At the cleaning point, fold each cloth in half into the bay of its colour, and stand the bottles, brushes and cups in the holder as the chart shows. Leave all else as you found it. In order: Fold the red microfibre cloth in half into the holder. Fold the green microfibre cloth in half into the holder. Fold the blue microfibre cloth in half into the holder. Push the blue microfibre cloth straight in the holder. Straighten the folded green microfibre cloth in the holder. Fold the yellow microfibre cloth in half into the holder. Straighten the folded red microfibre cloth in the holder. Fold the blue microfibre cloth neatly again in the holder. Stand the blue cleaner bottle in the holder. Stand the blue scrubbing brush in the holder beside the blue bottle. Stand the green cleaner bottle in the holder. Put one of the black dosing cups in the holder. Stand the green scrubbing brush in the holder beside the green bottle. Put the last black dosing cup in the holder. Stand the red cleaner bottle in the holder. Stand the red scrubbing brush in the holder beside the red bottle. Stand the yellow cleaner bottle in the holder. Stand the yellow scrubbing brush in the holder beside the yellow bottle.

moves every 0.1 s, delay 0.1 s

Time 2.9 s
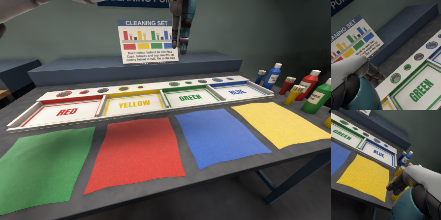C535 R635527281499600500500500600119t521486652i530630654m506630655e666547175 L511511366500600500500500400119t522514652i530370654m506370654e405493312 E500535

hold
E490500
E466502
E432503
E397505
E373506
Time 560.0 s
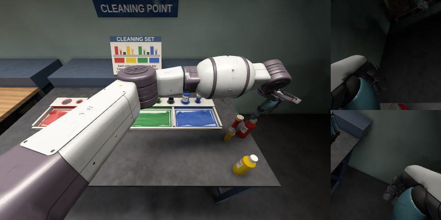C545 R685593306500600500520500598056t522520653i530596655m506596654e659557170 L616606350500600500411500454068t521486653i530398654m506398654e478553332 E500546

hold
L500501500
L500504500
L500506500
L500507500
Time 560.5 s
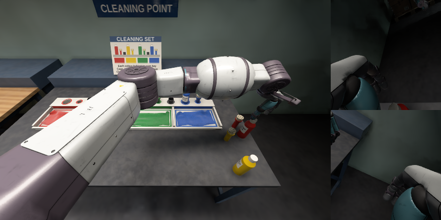C545 R685593306500600500520500598056t522520653i530596655m506596654e659557170 L616607350500600500411500454068t521486653i530398654m506398654e478554332 E500546

L500506500
L500506500
L500506500
L500507500
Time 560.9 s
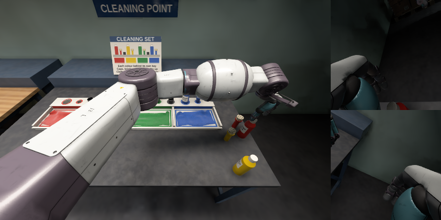C545 R685593306500600500520500598056t522520653i530596655m506596654e659557170 L616609350500600500411500454068t521486653i530398654m506398654e478555331 E500546

L500507500
L500506500
L500506500
L500506500
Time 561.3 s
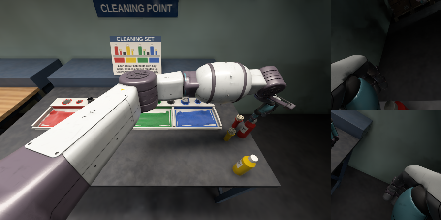C545 R685593306500600500520500598056t522520653i530596655m506596654e659557170 L616612350500600500411500454068t521486653i530398654m506398654e478557331 E500546

L500506500
L500506500
L500506500
L500506500
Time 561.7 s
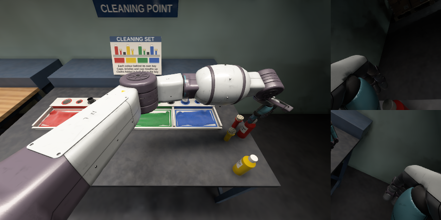C545 R685593306500600500520500598056t522520653i530596655m506596654e659557170 L616614350500600500411500454068t521486653i530398654m506398654e478558331 E500546

L500506500
L500507500
L500506500
L500506501e499501500
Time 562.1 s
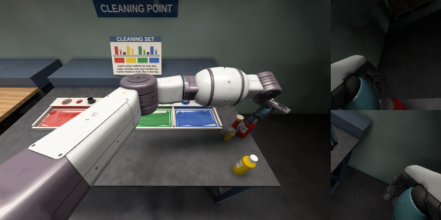C545 R685593306500600500520500598056t522520653i530596655m506596654e659557170 L616617350500600500411500454068t521486653i530398654m506398654e478560330 E500546

L500506501e499501500
L500506500e499501500
L500506500
L500506500
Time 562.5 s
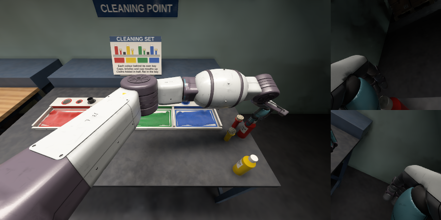C545 R685593306500600500520500598056t522520653i530596655m506596654e659557170 L616619350500600500411500454068t521486653i530398654m506398654e478560330 E500546

L500507500
L500507500
L500506500
L500506500
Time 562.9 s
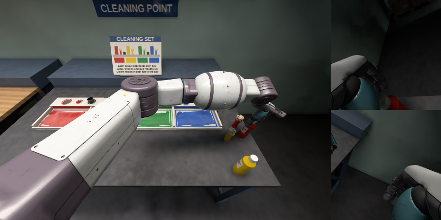C545 R685593306500600500520500598056t522520653i530596655m506596654e659557170 L616622350500600500411500454068t521486653i530398654m506398654e478562330 E500546

L500506500
L500506500
L500506500
L500506500
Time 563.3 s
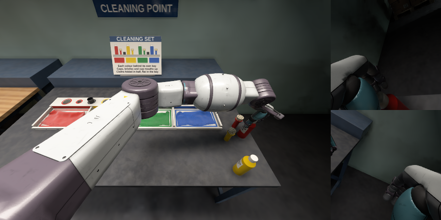C545 R685593306500600500520500598056t522520653i530596655m506596654e659557170 L616624350500600500411500454068t521486653i530398654m506398654e478563330 E500546

L500506500
L500506500
L500506500
L500506500501501500500
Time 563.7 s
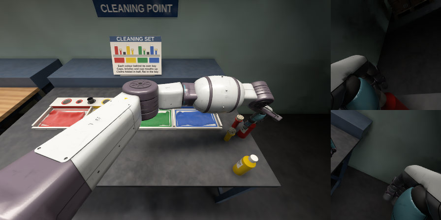C545 R685593306500600500520500598056t522520653i530596655m506596654e659557170 L616626350500600500411500454068t521486653i530398654m506398654e478565329 E500546

L500506500
L500507500
L500507500
L500506500
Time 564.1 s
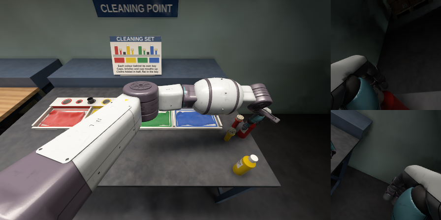C545 R685593306500600500520500598056t522520653i530596655m506596654e659557170 L616629350500600500411500455068t521486653i530398654m506398654e478566329 E500546

L500504500
L500502500
Le499499500
hold
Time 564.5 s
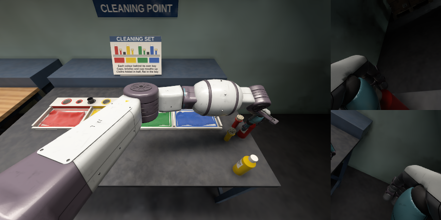C545 R685593306500600500520500598056t522520653i530596655m506596654e659557170 L616631350500600500411500455068t521486653i530398654m506398654e478567329 E500546

hold
Lt501497500i500502500m500502500
Lt501494500i500506500m500505500
Lt500491500i500509500m500508500
Lt500489500i500511500m500510500
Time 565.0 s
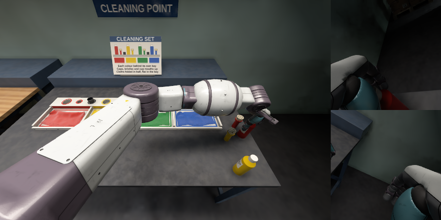C545 R685593306500600500520500598056t522520653i530596655m506596654e659557170 L616631350500600500411500455064t521484653i530400654m506400654e478567329 E500546

Lt500490500i500511500m500511500
Lt500491500i500510500m500511500
Lt500502500i501500500m500499500
Lt500495499i500502499m500498500
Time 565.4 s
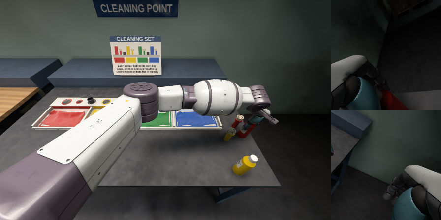C545 R685593306500600500520500598056t522520653i530596655m506596654e659557170 L616631350500600500411500455044t521475654i530411655m506411655e478567329 E500546

Lt501488497i500506498m500500499
Lt501484497i499509498m500504499
Lt501486498
Lt501485498i500512498m500506499
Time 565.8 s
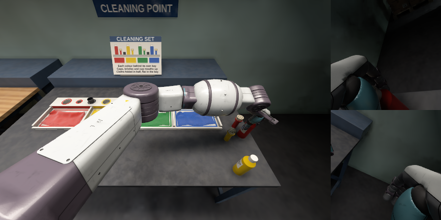C545 R685593306500600500520500598056t522520653i530596655m506596654e659557170 L616631350500600500411500455043t521473653i530410654m506410654e478567329 E500546

L500500500
Lt501485497
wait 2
L500490500
L500478500e498487504
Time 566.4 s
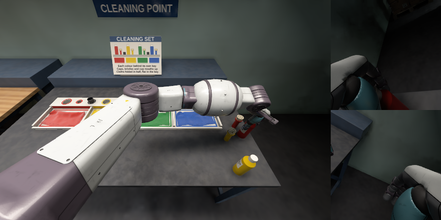C545 R685593306500600500520500598056t522520653i530596655m506596654e659557170 L616631350500600500411500455042t521473653i530411654m506411654e478567329 E500546

L500461501499499499500e497477506
L498451500
L494446501
L489451501500499500500
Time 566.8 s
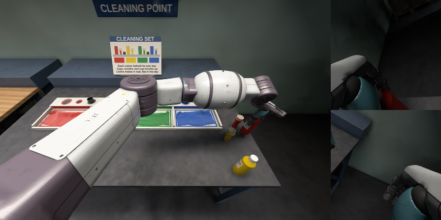C545 R685593306500600500520500598056t522520653i530596655m506596654e659557170 L615618351501600500411500454042t521473653i530411654m506410654e477560330 E500546

L480460503500498500500e481477508
L471469505500497501500e473479509
L460480507500495501500e463487509
L453489506499494500500e456495508
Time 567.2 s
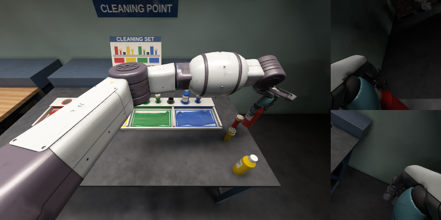C545 R685593306500600500520500598056t522520653i530596655m506596654e659557170 L608601352501600500412501452042t521473653i530411654m506410654e470551334 E500546

R499499500 L448494507499493500500e451498506
L446497507499493500500e450499504
L446499506500494501500e450500501
L446500506500494501500e451500499
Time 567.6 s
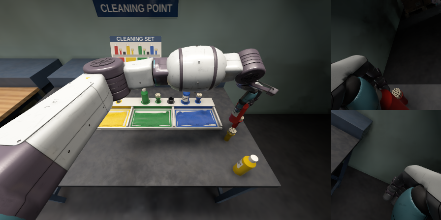C545 R685593306500600500520500598056t522520653i530596655m506596654e659557170 L589597354501600500417501444042t521473653i530411654m506410654e451549336 E500546

L447499507499493501500e452499498
L446501507499493501500e452500496
L446501507499493501500e452500494
L446501508500493501500e452499491
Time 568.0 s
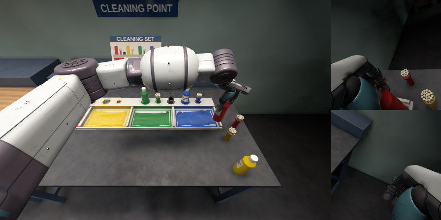C545 R685593306500600500520500598056t522520653i530596655m506596654e659557170 L567598357501600500422501437042t521473653i530411654m506410654e431550336 E500546

L447502508499493501500e453500490
L447502508499493500500e452500487
L447502507499492500500e454500486
L447502507500492501500t502484497i499511498e455499484
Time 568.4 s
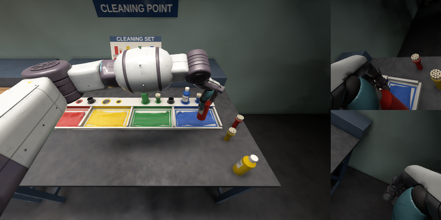C545 R685593306500600500520500598056t522520653i530596655m506596654e659557170 L548598360501600500428500431042t521473653i530411654m506410654e411550332 E500546

L447503507500493501500e456500482
L447502508500493501500e456499480
R500500500 L446502508499493501500e457499479
L446502507499493501500e458499477
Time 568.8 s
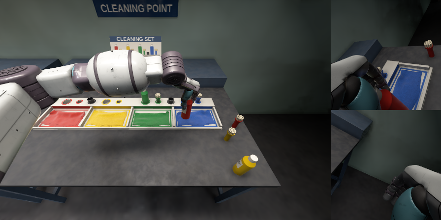C545 R685593306500600500520500598056t522520653i530596655m506596654e659557170 L524600363501600500437501423042t522473653i530411655m506411654e393551325 E500546

L447502507500493500500e459499475
L447502507500492500500e462497474
L447503507500492501500e463498473
L447502508500493501500e464498472
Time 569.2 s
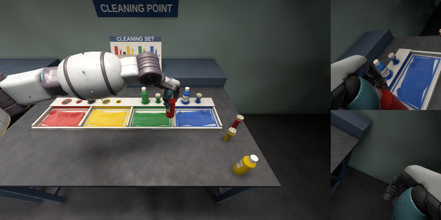C545 R685593306500600500520500598056t522520653i530596655m506596654e659557170 L503601366501600500445501417042t522473653i530411655m506411654e376550315 E500546

L447502507500493500500e465498470
L447502507499493500500e466497469
L447501507499492501500e470496470
L447502507499492501500e471496469
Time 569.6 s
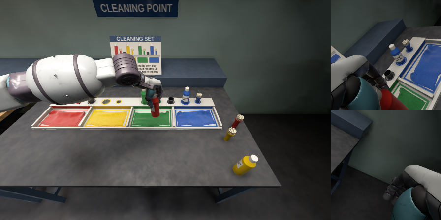C545 R685593306500600500520500598056t522520653i530596655m506596654e659557170 L481602369501600500454500411042t522473653i530411655m506411654e361550303 E500546

L447503507500493501500e472497468
L447502508500493500500e473497467
L447502508500493500500e476497468
L446501508500492501500e478496469
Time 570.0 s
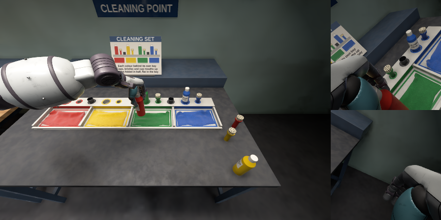C545 R685593306500600500520500598056t522520653i530596655m506596654e659557170 L463603372500600500462500408042t522473653i530411655m506411654e350549290 E500546

L447502507500492501500e480497470
L447502507500493500500e481495470
L447502507500493500500
L447501508500493501500
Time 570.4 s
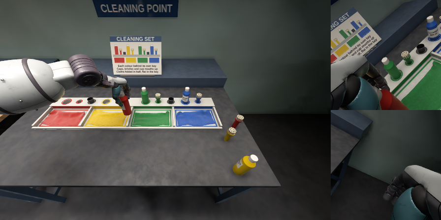C545 R685593306500600500520500598056t522520653i530596655m506596654e659557170 L438604375501600499473499404042t522473653i530411655m506411654e341547277 E500546

L447502507500492501500
L447502507500492500500
L447502508500493500500e489495476
L447503509500493500500e491494479
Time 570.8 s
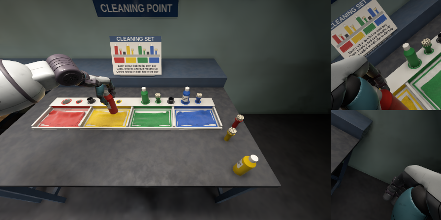C545 R685593306500600500520500598056t522520653i530596655m506596654e659557170 L417605378501600499483499401042t522473653i530411655m506411654e336546267 E500546

L448502512500492501500
L449502514500492501500
L450503517501492501500
L450503518501492500500
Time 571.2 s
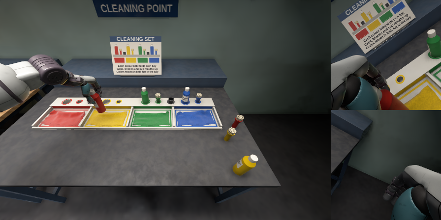C545 R685593306500600500520500598056t522520653i530596655m506596654e659557170 L396606383500600499493499400042t522473653i530411655m506411654e333545260 E500546

L450503519500492500500
L450502519500492500500e500497501
L450502520500492501500
L451502520501492501500
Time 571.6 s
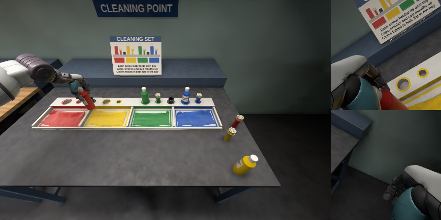C545 R685593306500600500520500598056t522520653i530596655m506596654e659557170 L376608391501600499504499400042t522473653i530411655m506411654e333545259 E500546

L451502520501492501500
L450503519501492501500
L450503519500492501500
L450503519500492501500e505499511
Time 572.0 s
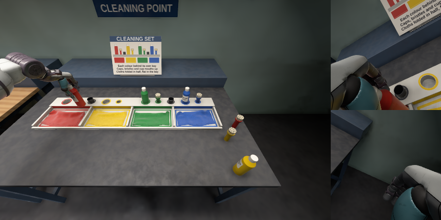C545 R685593306500600500520500598056t522520653i530596655m506596654e659557170 L356609399501600499515499401042t522473653i530411655m506411654e333546262 E500546

L451502520501492501500
L451502520501492501500
L452504520501492501500
L452506520501492501500
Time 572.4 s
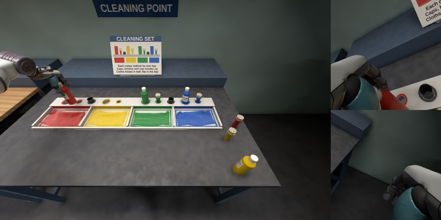C545 R685593306500600500520500598056t522520653i530596655m506596654e659557170 L335610407501600499526499403042t522473653i530411655m506411654e336546268 E500546

L455511522500493501500
L459514523500493501500
L470516521501494501500e518506530
L479515515501496501500
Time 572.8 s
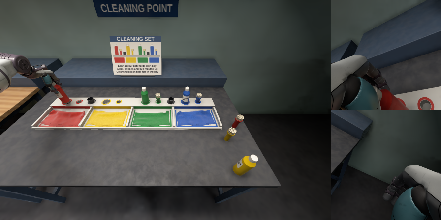C545 R685593306500600500520500598056t522520653i530596655m506596654e660557170 L317614415501600499536498407042t522473653i530411655m506411654e343550279 E500546

L490509508
L497504503
hold
hold
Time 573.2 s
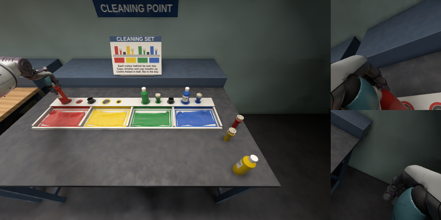C545 R685593306500600500520500598056t522520653i530596655m506596654e659557170 L311619419501600499539499408042t522473653i530411655m506411654e347551285 E500546

L501499500500499501500t500485497
hold
hold
hold
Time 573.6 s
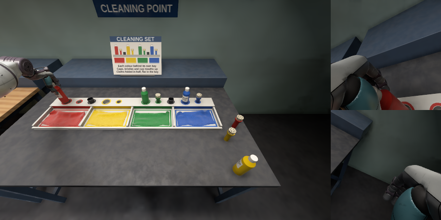C545 R685593306500600500520500598056t522520653i530596655m506596654e659557170 L312619420500600500540500408042t521473653i530411655m506411654e347551285 E500546

L500500501
L501500503
L501502504
L501503503
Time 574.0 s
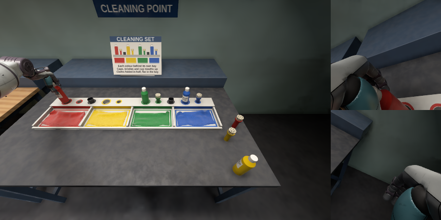C545 R685593306500600500520500598056t522520653i530596655m506596654e660557170 L312619420500600500540500408042t521473653i530411655m506411654e347552286 E500546

L500505501
L500505500
L500505499
L500505499
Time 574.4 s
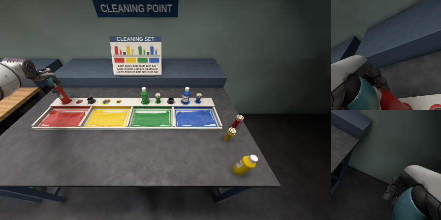C545 R685593306500600500520500598056t522520653i530596655m506596654e659557170 L312622421500600500540500408042t521473653i530411655m506411654e348553287 E500546

L500505500
L500505500
L500505500
L500506500
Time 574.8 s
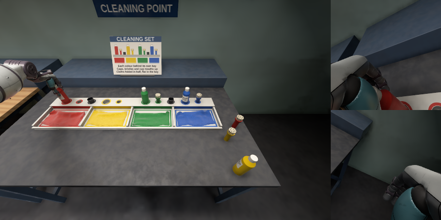C545 R685593306500600500520500598056t522520653i530596655m506596654e659557170 L312624421500600500540500408042t521473653i530411655m506411654e348554287 E500546

L501506500
L501506500
L500505500
L500505500
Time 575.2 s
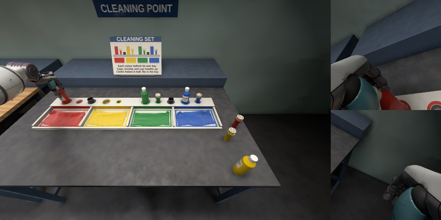C545 R685593306500600500520500598056t522520653i530596655m506596654e659557170 L312627421500600500540500408042t521473653i530411655m506411654e349555287 E500546

L500505500
L500505500
L500505500
L500505499
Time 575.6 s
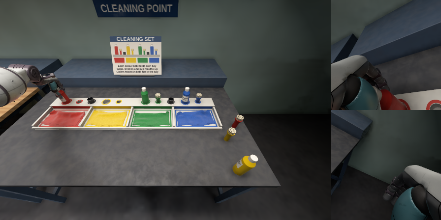C545 R685593306500600500520500598056t522520653i530596655m506596654e659557170 L312629421500600500540500408042t521473653i530411655m506411654e349556288 E500546

L500499500
hold
hold
hold
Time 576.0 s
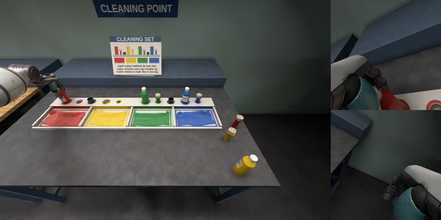C545 R685593306500600500520500598056t522520653i530596655m506596654e659557170 L312629421500600500540500408042t521474653i530411655m506411654e350556288 E500546

hold
Lt502484497
L500500500t502487498i499510498
Lt501494499i500504499m500502499
L500500499t499500500i500499500m500499500
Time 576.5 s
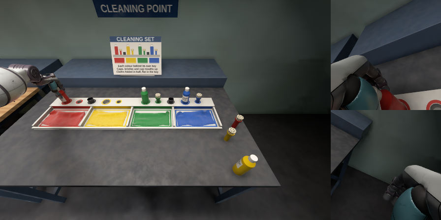C545 R685593306500600500520500598056t522520653i530596655m506596654e659557170 L312629421500600500540500408042t521474653i530411655m506411654e349556288 E500546

Lt499500500
Lt499501500i500499500m500499500
Lt500501500i500499500m500499500
Lt500502500i500498500m500497500
Lt500506500i500494500m500494500
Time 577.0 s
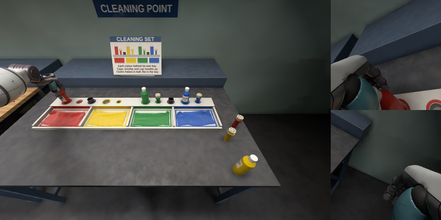C545 R685593306500600500520500598056t522520653i530596655m506596654e659557170 L312629421500600500540500408046t521476653i530409655m506409654e349556288 E500546

Lt500508500i500491500m500491500
hold
Lm500496500
hold
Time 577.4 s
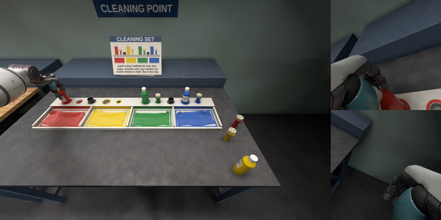C545 R685593306500600500520500598056t522520653i530596655m506596654e659557170 L312629421500600500540500408061t521483653i530401655m506401655e349556288 E500546

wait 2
L500490500500501499500
L500478501
L500462500
L503455499500501500500
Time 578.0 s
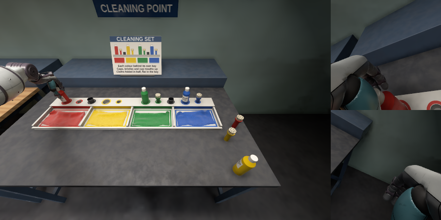C545 R685593306500600500520500598056t522520653i530596655m506596654e659557170 L312627421501600500539499408064t521484653i530400655m506400655e349555287 E500546

L509456495
L516463491500502500500e487484482
L526475484500504500500e483487475
L533482480500506500500e482490471
